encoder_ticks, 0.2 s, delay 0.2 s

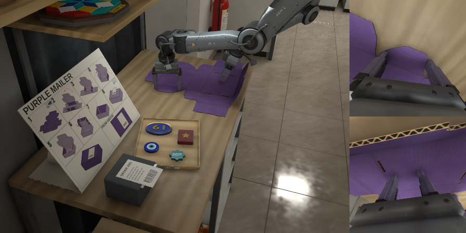R joints 8 11 -60 91 11 -74 43, 371 20 18, 32 4 -95, -13 99 0, 50. L joints 27 -1 -3 54 -3 -82 -65, 568 213 17, -2 0 -100, 94 33 -2, 94. Torso joints 638. Base. Camera 16 1374 771, 33 -74 -58, -91 -41 1
2137,2172,1362,3088,2175,1204,2536,50,2353,2033,2014,2663,2019,1111,1308,94,638,0,0,2048

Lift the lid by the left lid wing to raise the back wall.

2140,2172,1354,3067,2182,1227,2542,50,2318,2030,2018,2751,2008,1050,1306,94,637,0,0,2048
